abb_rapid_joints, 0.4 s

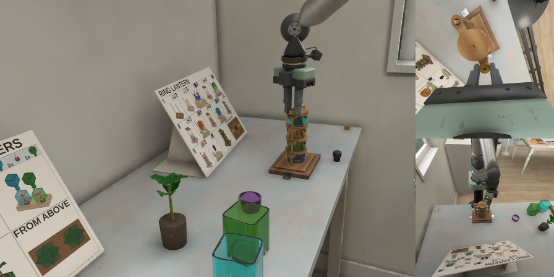R joints 6 14 15 116 -4 51 127, 464 57 197, 0 1 -100, -90 43 0, 23. Torso joints 468. Base. Camera 211 1046 489, 45 -83 -34, -89 -46 -6
MoveAbsJ [6.2,13.8,15.5,115.9,-4.4,50.6,126.8], vmax, fine, tool0;
g_MoveTo 23.4;
Set_torso [468.2];
Set_base [0.0,0.0,0.0];

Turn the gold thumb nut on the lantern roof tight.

MoveAbsJ [2.0,13.3,10.8,116.3,-3.1,50.2,153.0], vmax, fine, tool0;
g_MoveTo 17.5;
Set_base [0.0,0.1,0.0];
